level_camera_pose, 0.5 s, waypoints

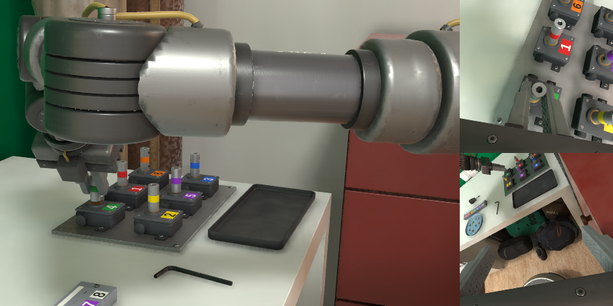R 514 77 964, -81 59 5, 31 34 89, 110. L -193 308 931, 9 77 64, 99 0 -14, 15. Camera 1098, 1 26 97, 100 -3 0
R629519491419559505531534589110 L452577483509577564599500486015

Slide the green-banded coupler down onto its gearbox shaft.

L452579483509577564599500486000
